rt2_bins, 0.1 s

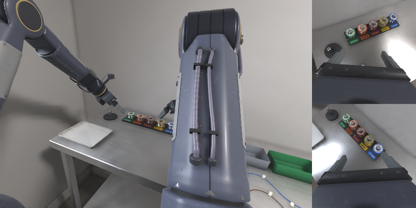R 663 -80 147, 44 46 -77, 72 -69 0, 110. L 637 204 145, 53 -36 -77, -56 -83 0, 110. Camera 5 -155 468, 90 21 -38, 26 -96 8

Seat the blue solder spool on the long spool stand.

1 128 128 128 128 128 128 1 128 128 128 128 128 128 1
